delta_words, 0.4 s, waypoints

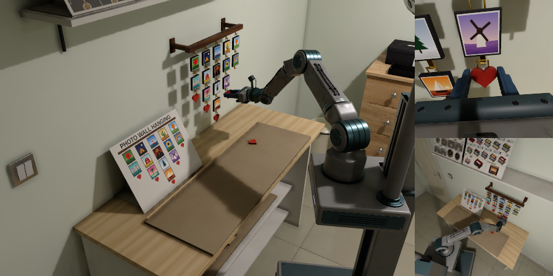R 103 838 1898, -82 17 54, 55 0 84, 45. Base. Camera 1061, -1 50 86, 100 1 0

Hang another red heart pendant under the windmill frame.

R left 6 down 9 away 5 tipaway 4 tipleft 6 close 10 B500500500
